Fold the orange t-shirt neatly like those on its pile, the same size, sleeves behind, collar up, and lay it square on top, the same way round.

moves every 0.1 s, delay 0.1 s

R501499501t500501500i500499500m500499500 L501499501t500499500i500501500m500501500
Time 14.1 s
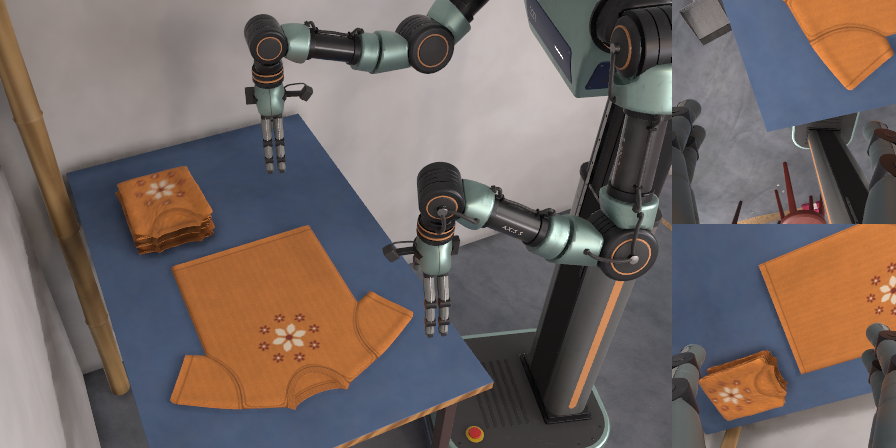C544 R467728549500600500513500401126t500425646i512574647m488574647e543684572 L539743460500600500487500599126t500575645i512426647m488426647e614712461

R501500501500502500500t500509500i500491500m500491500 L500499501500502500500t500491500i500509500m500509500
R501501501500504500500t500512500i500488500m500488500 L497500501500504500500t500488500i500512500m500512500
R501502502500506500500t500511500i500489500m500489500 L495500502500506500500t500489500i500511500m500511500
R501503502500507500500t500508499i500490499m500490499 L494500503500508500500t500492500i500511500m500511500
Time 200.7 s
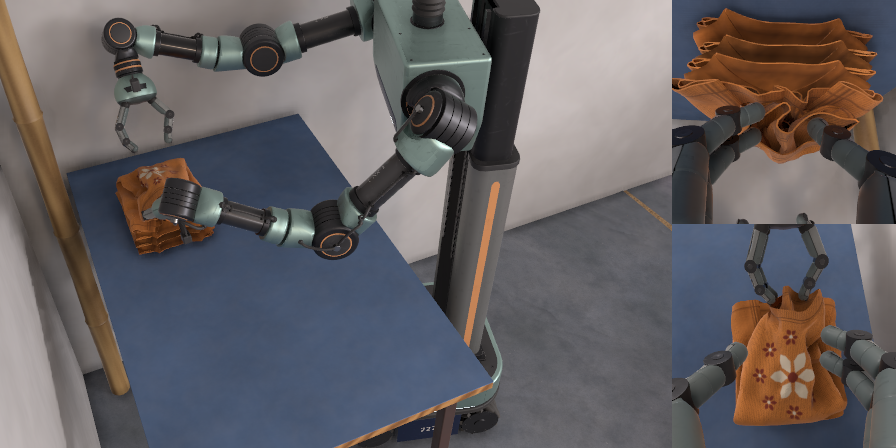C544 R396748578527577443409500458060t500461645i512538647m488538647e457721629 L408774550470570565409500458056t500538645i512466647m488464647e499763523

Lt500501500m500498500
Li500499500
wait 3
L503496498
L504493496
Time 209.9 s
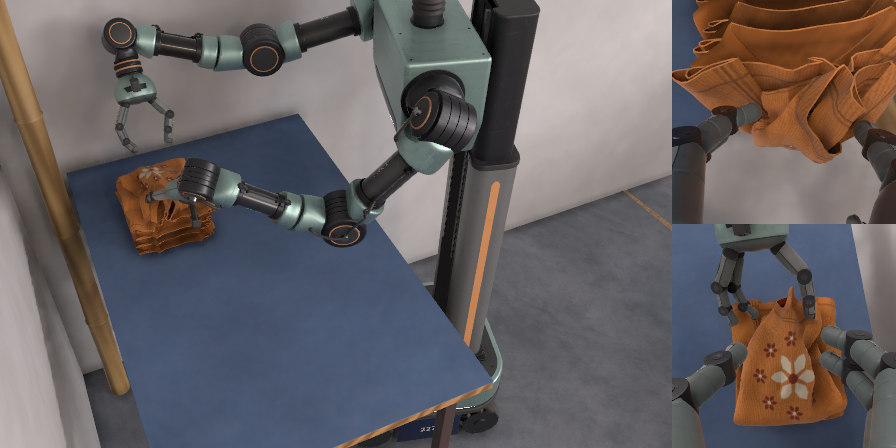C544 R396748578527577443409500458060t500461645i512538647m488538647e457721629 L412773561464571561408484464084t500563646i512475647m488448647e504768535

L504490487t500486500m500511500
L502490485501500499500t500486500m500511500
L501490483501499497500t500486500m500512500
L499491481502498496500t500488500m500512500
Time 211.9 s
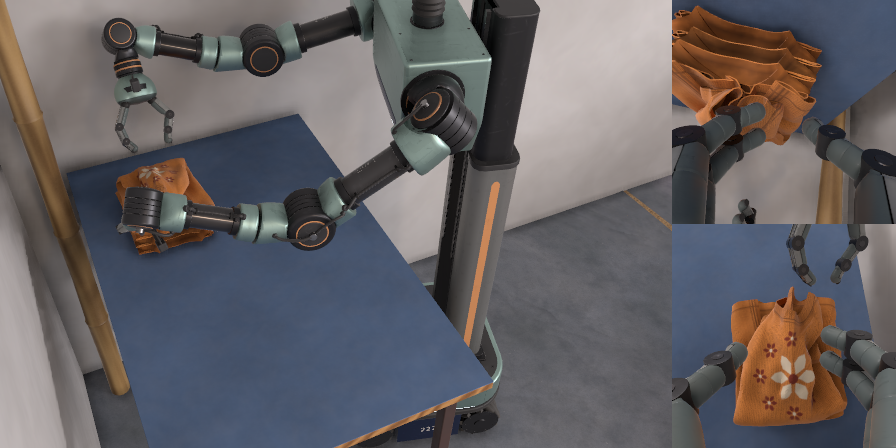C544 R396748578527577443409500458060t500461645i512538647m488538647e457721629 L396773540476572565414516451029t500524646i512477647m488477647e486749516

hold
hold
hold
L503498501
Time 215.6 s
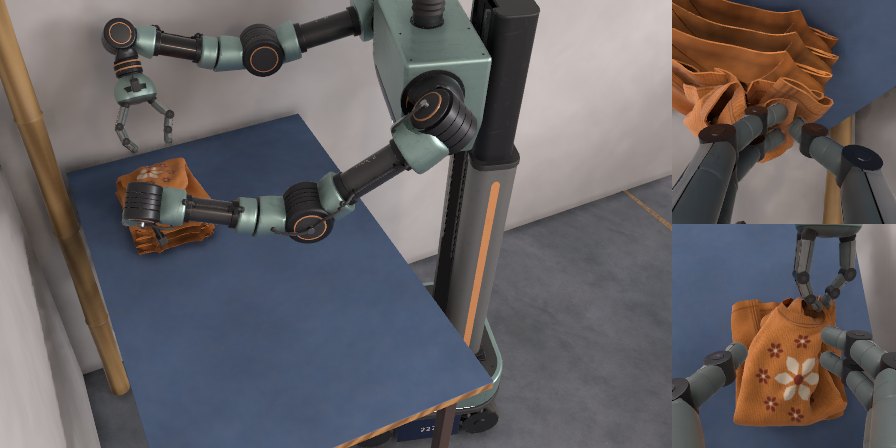C544 R396748578527577443409500458060t500461645i512538647m488538647e457721629 L394776547476572565415516450000t500510647i512495649m488493648e486750521

Lt500466478
Lt500470480
Lm500516490
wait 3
L501496500
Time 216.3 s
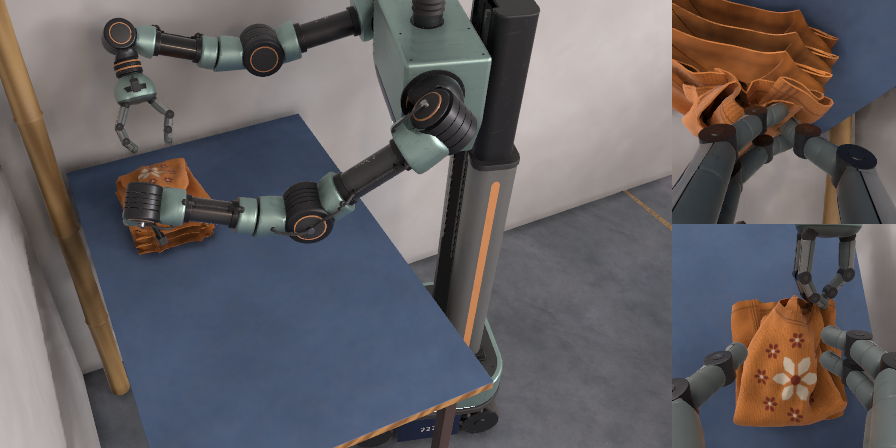C544 R396748578527577443409500458060t500461645i512538647m488538647e457721629 L394776547475572565415516450000t500505645i512495648m488503644e486750521

L501493500500500501500
L501491499499499502500
L501491499499499502500
L500491499499499502500
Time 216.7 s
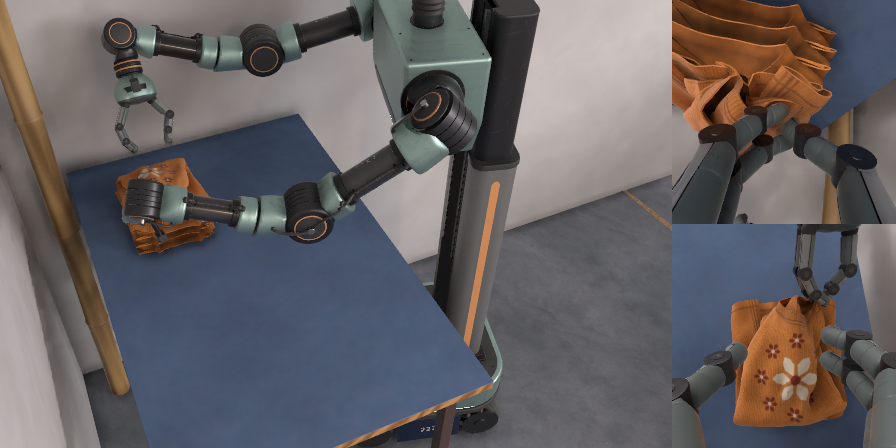C544 R396748578527577443409500458060t500461645i512538647m488538647e457721629 L394773547474572564415514449000t500505645i512495648m488503644e486750521

L498493499499499502500
L497495499499499502500
L495496498499499502500
L494496497499499502500
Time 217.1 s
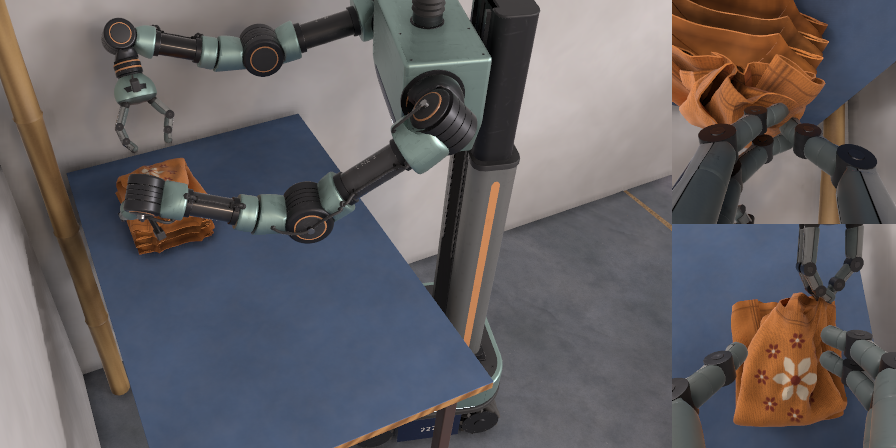C544 R396748578527577443409500458060t500461645i512538647m488538647e457721629 L392771546470573562415510448000t500505645i512495648m488503644e486749521

L493497496499499502500
L493497496499498502500
L492497496
L492498496499499501500
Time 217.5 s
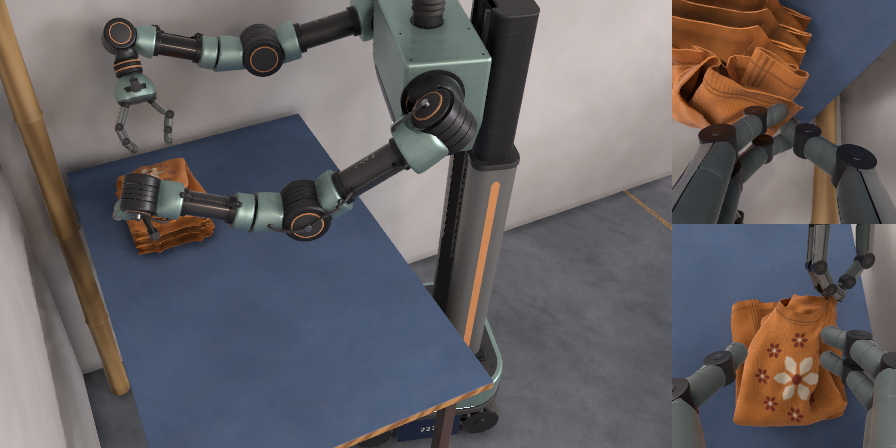C544 R396748578527577443409500458060t500461645i512538647m488538647e457721629 L389771544468573561416508446000t500505645i512495648m488503644e484747521

L494498496499499501500
L497499498
hold
hold
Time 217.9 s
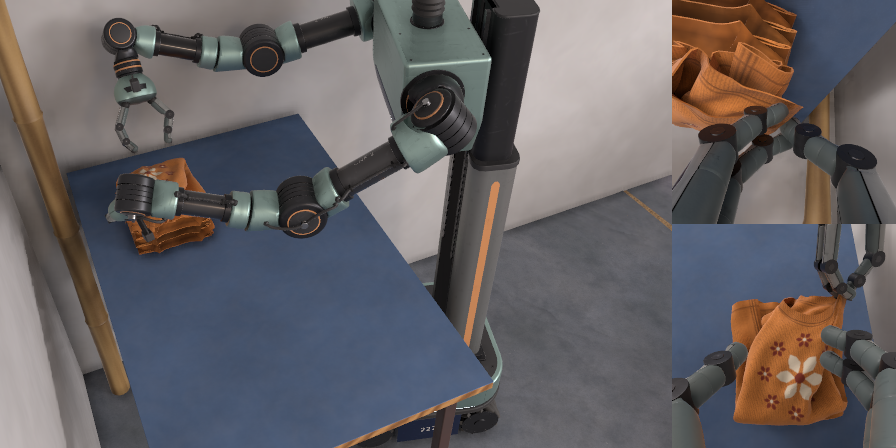C544 R396748578527577443409500458060t500461645i512538647m488538647e457721629 L386770543467573560416507446000t500505645i512495648m488503644e483745520

L502499500
hold
hold
L498499500
L495499500499499501500
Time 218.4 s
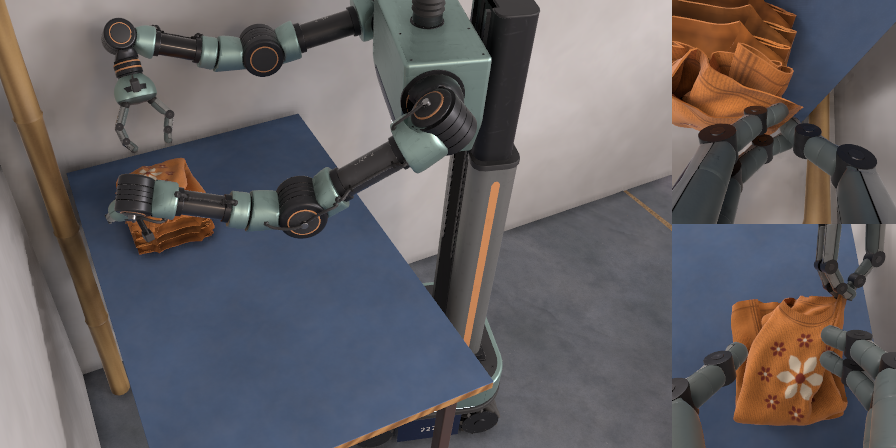C544 R396748578527577443409500458060t500461645i512538647m488538647e457721629 L386771543467573560416507446000t500505645i512495648m488503644e483745520

L493499499499498501500
L493500499499498501500
L493501499499498502500
L494503500
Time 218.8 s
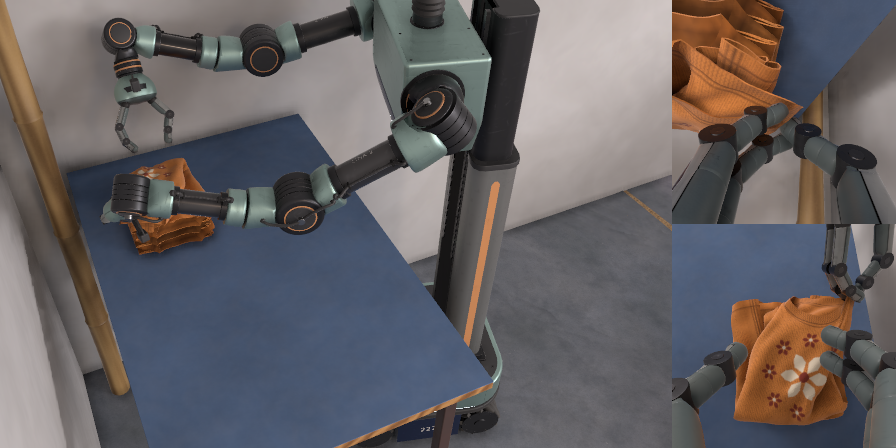C544 R396748578527577443409500458060t500461645i512538647m488538647e457721629 L383771543464573558418505443000t500505645i512496648m488503644e482743521

L497504500499499501500
L498504500
L501506500
L502507500
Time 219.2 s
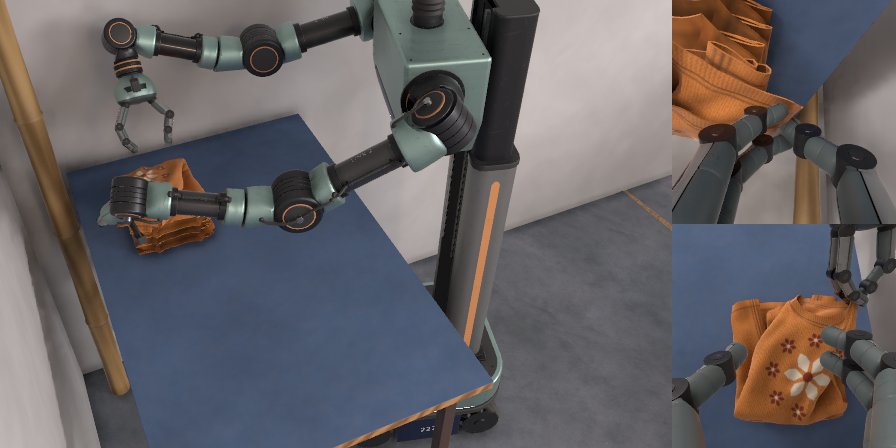C544 R396748578527577443409500458060t500461645i512538647m488538647e457721629 L381774542463573557418504443000t500505645i512496648m488503644e481742521

L504506500
L505503501
L507501501500501500500
L508500502500502500500
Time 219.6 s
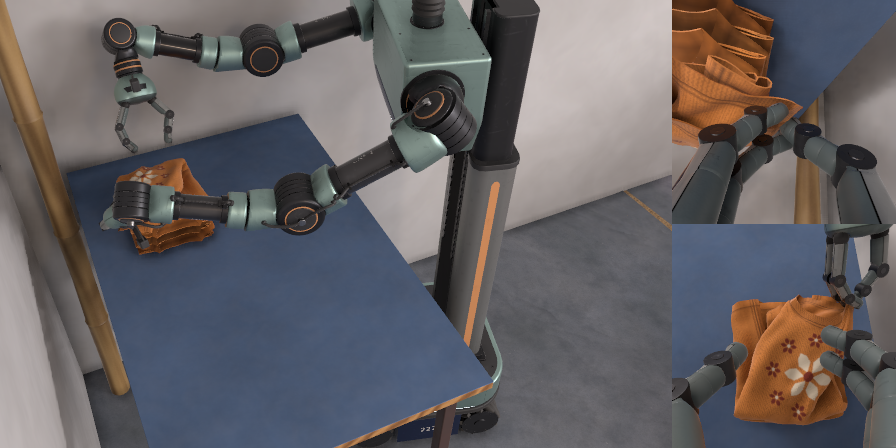C544 R396748578527577443409500458060t500461645i512538647m488538647e457721629 L383776543463573557418504443000t500505645i512496648m488503644e483744521

L508499502500502500500
L508499502500502500500
hold
L503499500500501500500
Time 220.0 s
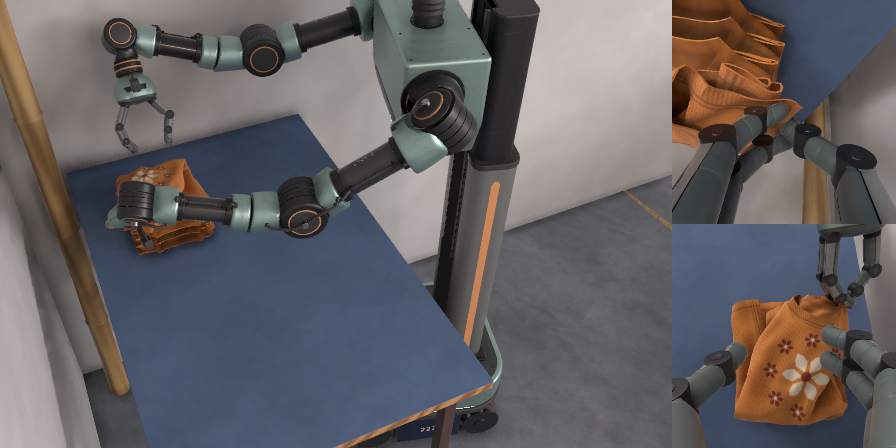C544 R396748578527577443409500458060t500461645i512538647m488538647e457721629 L385776543465573558417503445000t500505645i512496648m488503644e484746521

hold
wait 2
Lt500472482i500525485m500514491
Lt500483489i500515490m500505496
Lt500502497i500498496m500489501
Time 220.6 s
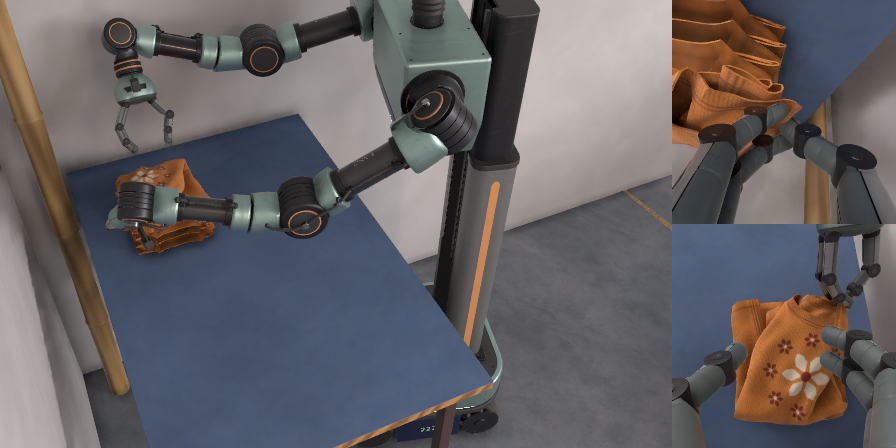C544 R396748578527577443409500458060t500461645i512538647m488538647e457721629 L385776543465573558416504446000t500505645i512494648m488501644e484746521

Lt500512500i500489498m500482502
Lt500515501i500488499m500484502
Lt500515502i500488500m500487502
Lt500506501i500494501m500494502
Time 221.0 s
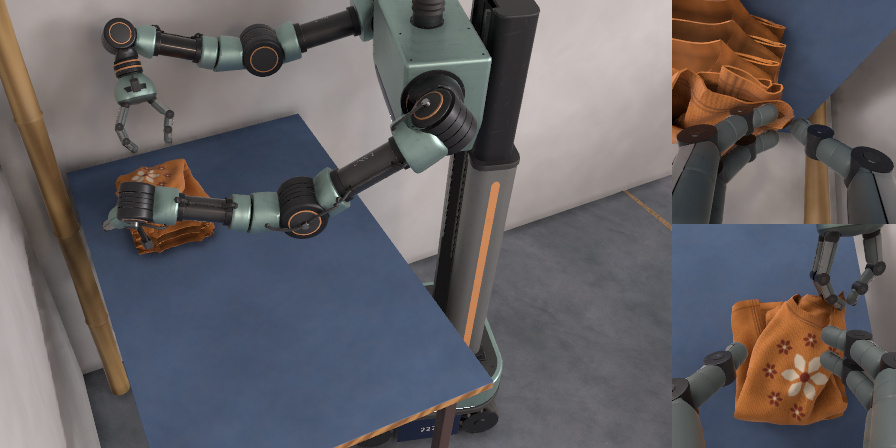C544 R396748578527577443409500458060t500461645i512538647m488538647e457721629 L385776543465573558416504445017t500518645i512484646m488485646e484746521

Lt500500501i500499501
Lt500498500
Lt500498500i500502500
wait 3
L503497497
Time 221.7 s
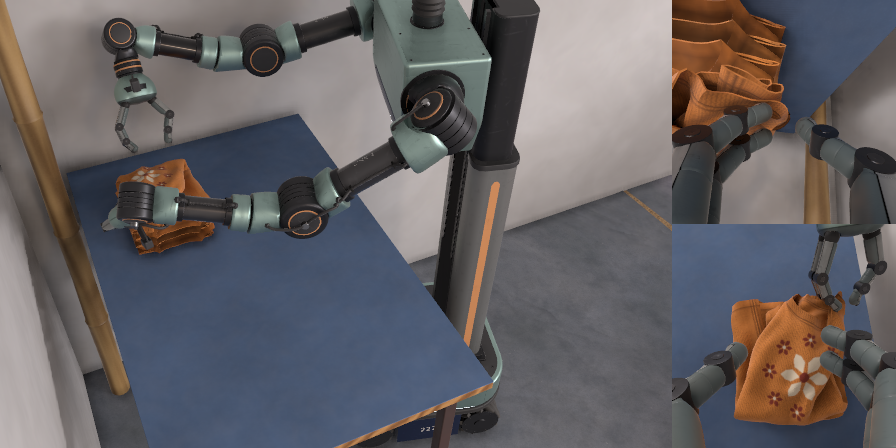C544 R396748578527577443409500458060t500461645i512538647m488538647e457721629 L385776543465573558416504445018t500518646i512482647m488483647e484746521

L504495493
L505493491
L506493490
L508493489
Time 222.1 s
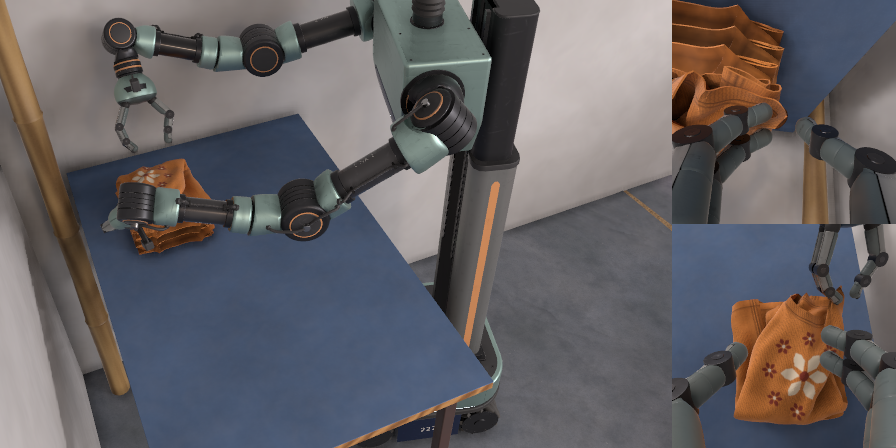C544 R396748578527577443409500458060t500461645i512538647m488538647e457721629 L386774540465573558416503445018t500518646i512483647m488483647e484747519

L509493489
L511493489
L513492488500501500500
L516492489500502500500
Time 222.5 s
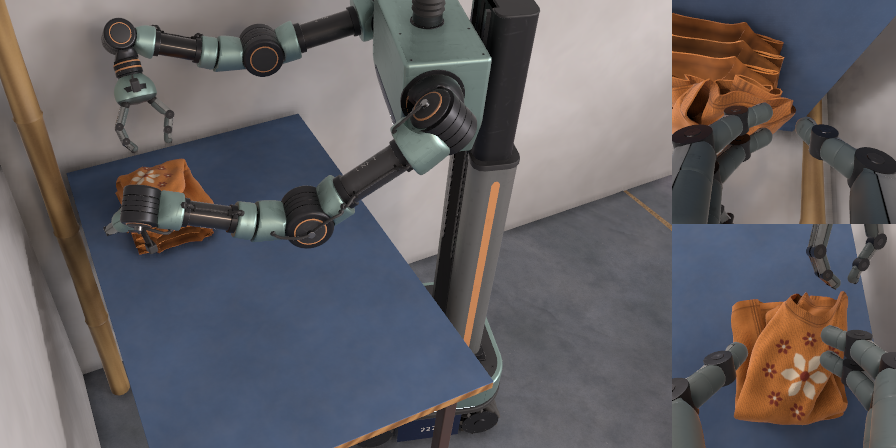C544 R396748578527577443409500458060t500461645i512538647m488538647e457721629 L390771535465573558416503446018t500518646i512483647m488483647e487749515

L517493490500502501500
L518495494501502500500
L519497499501503500500
L519498503500503500500
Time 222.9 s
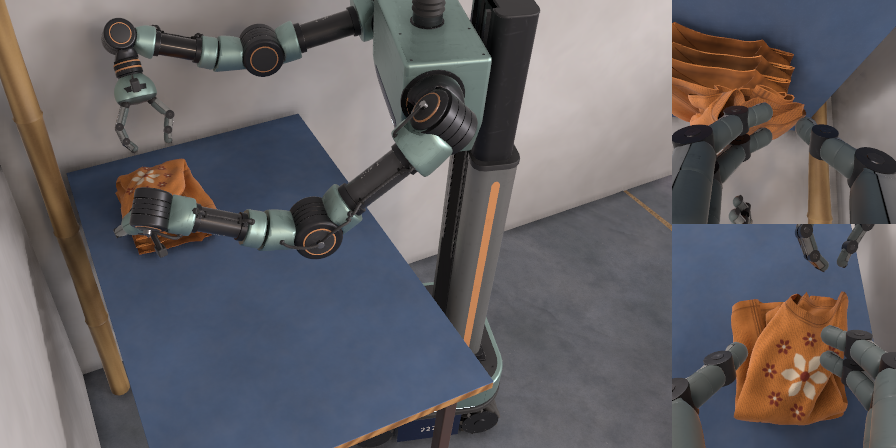C544 R396748578527577443409500458060t500461645i512538647m488538647e457721629 L398769532467573560414503448018t500518646i512483647m488483647e491753512

L520499505499503499500
L521499507499503499500
L522499509500503499500
L522500510500503499500
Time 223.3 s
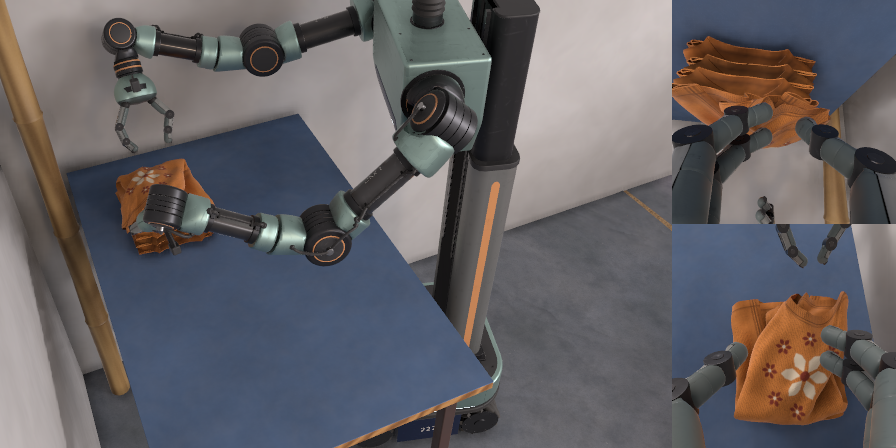C544 R396748578527577443409500458060t500461645i512538647m488538647e457721629 L406770535470574560413504452018t500518646i512483647m488483647e496758513

L520500511499503499500
L518500511499503499500
L516500511499503498500
L513500510
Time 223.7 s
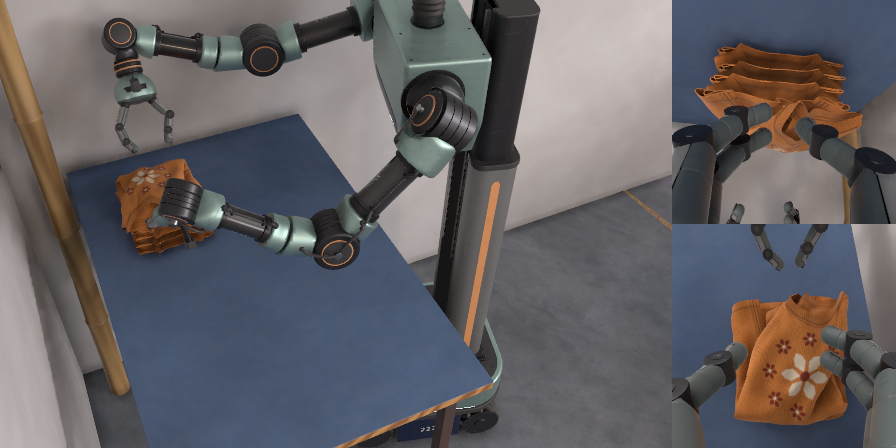C544 R396748578527577443409500458060t500461645i512538647m488538647e457721629 L413770539473575561411504455018t500518646i512483647m488483647e499762515

L511501511500502499500
L509502512500502499500
L507503513
L506504514499501499500
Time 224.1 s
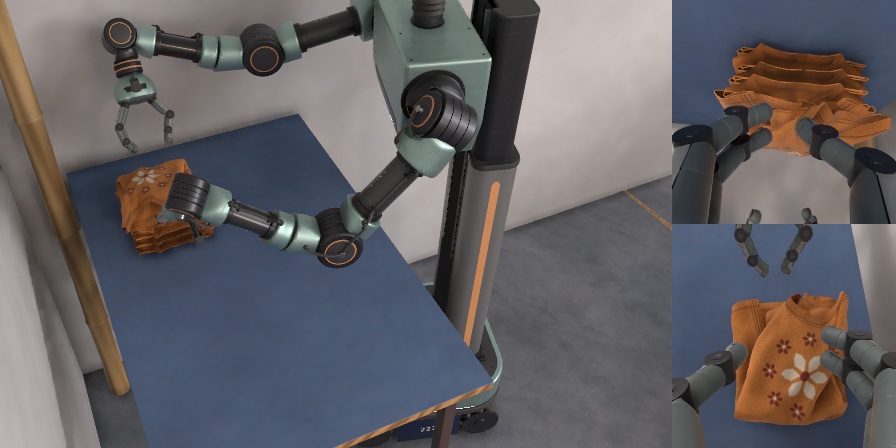C544 R396748578527577443409500458060t500461645i512538647m488538647e457721629 L417771544476575561410506457018t500518646i512483647m488483647e501764519

L505504513
L504503512500500499500
L503503510500500499500
L502502507
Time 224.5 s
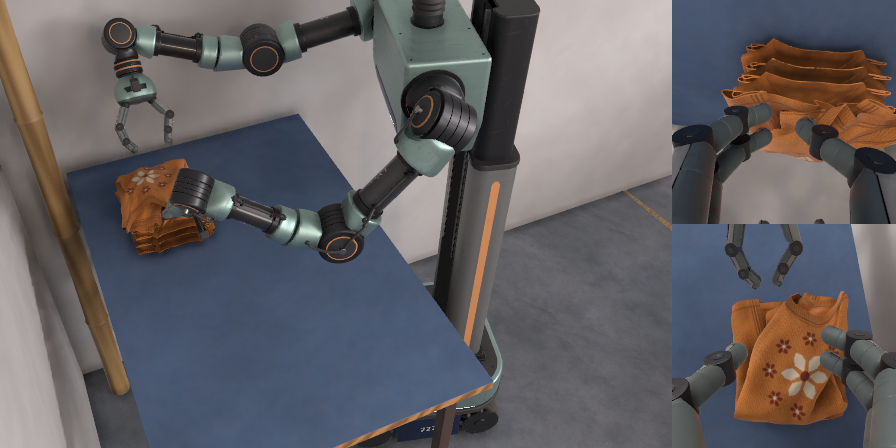C544 R396748578527577443409500458060t500461645i512538647m488538647e457721629 L418773549477576561410507457018t500518646i512483647m488483647e502766524

hold
hold
hold
L499499496t500503500i500497500m500497500
L497499493501500500500
